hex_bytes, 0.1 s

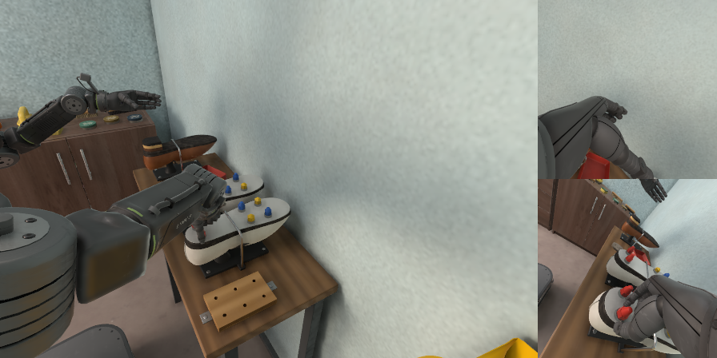R -137 458 497, 0 100 -3, -20 3 98, 14, tips 12 21 105, 13 58 105, 5 36 61, -8 34 55, -18 32 49. L -368 291 900, 93 9 -36, -36 -2 -93, 81, tips 13 10 103, 18 -89 104, 3 -89 105, -11 -90 102, -24 -88 86. Base. Camera 592, 2 53 85, 100 -3 0

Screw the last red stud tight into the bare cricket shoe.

8018007F98077FE55FD3B800800800800800800800800800800800800800800800800800800800800800000800800800800800800800800800800800800800800800800800800
